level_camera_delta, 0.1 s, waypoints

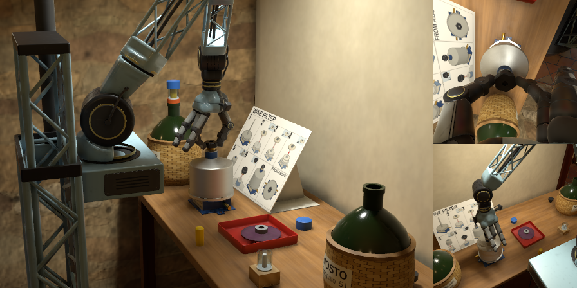R -17 550 1996, -1 100 1, -86 0 -51, 39, tips 0 -32 175, 30 111 168, 0 30 177, -30 114 165. Camera 774, 0 27 96, 100 0 0

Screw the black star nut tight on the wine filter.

R500500501499596501486t500522493i500499501m500464486r500488508
